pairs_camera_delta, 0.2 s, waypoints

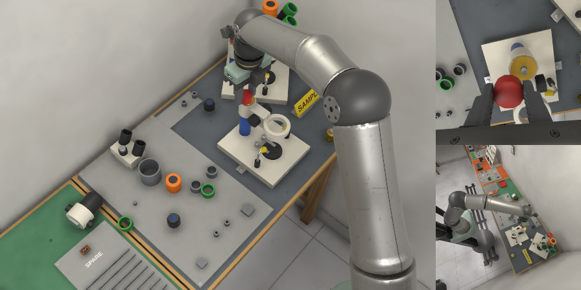R 69 -126 1189, -1 56 83, 77 -52 37, 34. Base. Camera 1118, 1 -56 -83

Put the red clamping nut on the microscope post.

position x=+8 y=-18 z=+13 rotation rx=+0.2 ry=+1.6 rz=+1.5 grip=-10 | base forward=+0 left=+0 turn_left=+0.0
